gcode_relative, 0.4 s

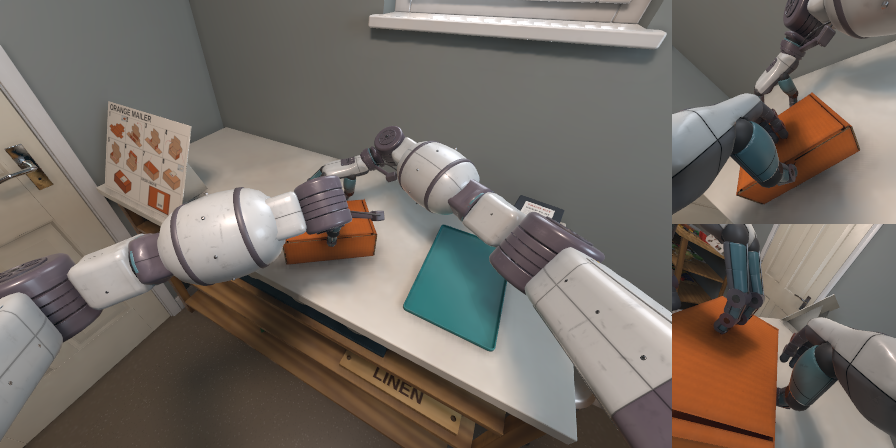R 877 -3 947, 1 34 -94, 3 94 34, 51, tips 22 22 153, 30 94 155, 6 93 154. L 715 -11 981, 18 1 -98, -98 -5 -18, 52, tips 21 -22 153, 30 -94 154, 6 -95 154. Base. Head -2 42. Camera 192 -4 1465, 75 -3 -67, -4 -100 0

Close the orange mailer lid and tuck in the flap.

T1 G91 G1 X5.1 Y-1.6 Z7.0 A0.0 B0.0 C0.0 S51.2
T2 G91 G1 X-0.1 Y0.1 Z-1.7 A0.0 B0.0 C0.0 S51.2
